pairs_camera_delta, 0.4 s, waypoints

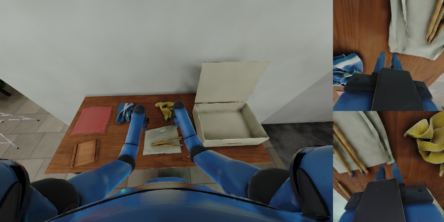R 80 104 910, 0 60 80, -5 -80 60, 22. L -172 131 890, 0 60 80, 4 80 -60, 22. Base. Camera 858, 0 -60 -80

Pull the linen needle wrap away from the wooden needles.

R: position x=+2 y=+25 z=+20 grip=-5 | L: position x=+17 y=+51 z=-10 rotation rx=+0.1 ry=+0.0 rz=+0.0 | base forward=+0 left=+0 turn_left=+0.0
